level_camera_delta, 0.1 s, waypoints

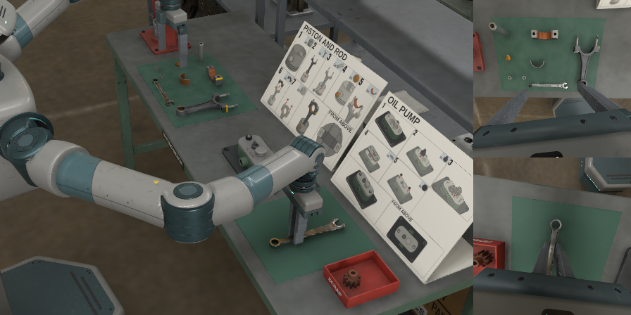R 174 1136 1147, -1 100 -1, -40 0 92, 17. L -187 1005 1836, 0 100 0, 55 0 -83, 128. Base. Camera 1958, 1 61 79, 100 -2 0

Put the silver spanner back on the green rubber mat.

R500506500500500500483 L500500500500500500500 B500500500
